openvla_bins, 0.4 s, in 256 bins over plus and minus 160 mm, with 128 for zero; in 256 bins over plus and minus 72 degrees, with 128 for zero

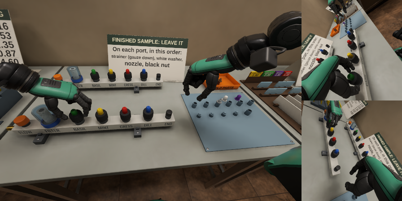R 136 -19 371, -5 72 69, -80 -44 40, 13, tips 15 27 124, 15 66 126, 7 43 74, -10 40 66, -22 39 59. L -252 45 390, -5 73 69, -92 23 -31, 45, tips 15 -17 125, 24 -76 125, 6 -77 125, -10 -40 66, -22 -39 59. Base. Head -19 36. Camera 408, 5 -72 -69

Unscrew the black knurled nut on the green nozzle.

128 128 128 128 128 128 35 128 128 128 128 128 128 128 128 128 128 128 128 128 128 128 128 128 129 125 184 182 119 128 128 128 128 128 128 128 128 128 128 128 128 128 128 128 128 128 128 128 128
